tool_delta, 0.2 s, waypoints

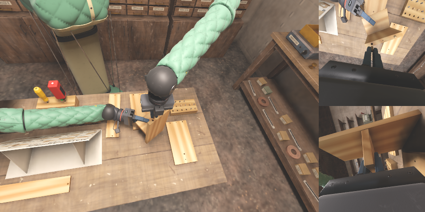R 32 751 348, 98 -1 -22, 1 100 -1, 16. L 52 551 289, 0 100 0, 98 0 18, 6. Base. Camera 868, 11 85 51, 99 -13 0

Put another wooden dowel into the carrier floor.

R501502499499500500484 L500500500500499500494 B500500500
